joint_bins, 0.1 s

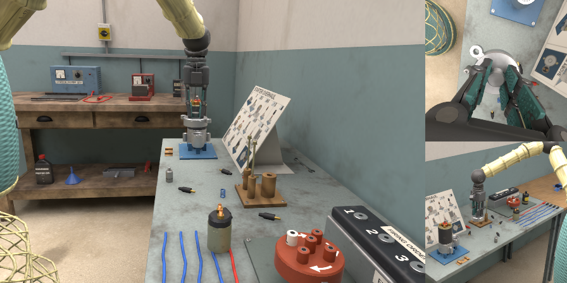R joints 143 37 35 107 -54 -67 -21, 703 -237 212, 0 0 -100, 89 -45 0, 25. Torso joints 564. Base. Camera 242 -1065 392, 52 81 -29, 85 -53 3

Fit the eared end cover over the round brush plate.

124 122 135 121 130 124 119 1 128 128 128 128
